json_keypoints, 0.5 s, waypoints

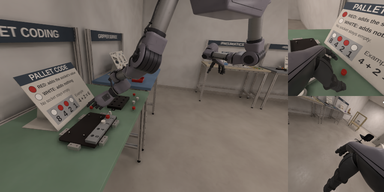R 331 -512 1060, 12 -4 -99, -31 -95 0, 96, tips 15 -12 123, 26 105 124, 5 106 125, -16 106 122, -40 102 103. L 376 498 905, 64 30 -70, 50 -86 8, 51, tips 15 -1 124, 25 -91 126, 5 -43 74, -11 -40 66, -27 -38 60. Base. Camera -431 597 1301, 81 -44 -39, -46 -89 6
{"right": {"points": [315.6, -507.2, 1179.3, 348.5, -456.6, 1060.5, 312.5, -566.9, 1060.2], "thumb": [15.0, -12.0, 123.1], "index": [25.9, 105.4, 124.4], "middle": [5.0, 106.3, 125.3], "ring": [-16.1, 106.2, 121.7], "little": [-39.7, 102.0, 103.2]}, "left": {"points": [298.9, 462.1, 989.8, 393.6, 467.5, 908.1, 358.2, 529.0, 902.3], "thumb": [14.7, -1.2, 124.3], "index": [24.5, -91.2, 125.7], "middle": [5.0, -43.5, 73.8], "ring": [-11.3, -40.3, 65.6], "little": [-27.1, -37.7, 59.6]}, "base": [0.0, 0.0, 0.000]}

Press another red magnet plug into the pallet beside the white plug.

{"right": {"points": [315.2, -507.3, 1179.1, 348.2, -456.4, 1060.4, 312.3, -566.7, 1059.8]}, "left": {"points": [308.4, 469.3, 982.1, 402.9, 475.0, 900.3, 367.8, 536.0, 894.5], "thumb": [14.6, -3.3, 124.3], "index": [24.2, -90.0, 125.8], "middle": [5.0, -43.5, 73.0], "ring": [-11.6, -40.9, 64.9], "little": [-27.4, -38.0, 59.1]}}
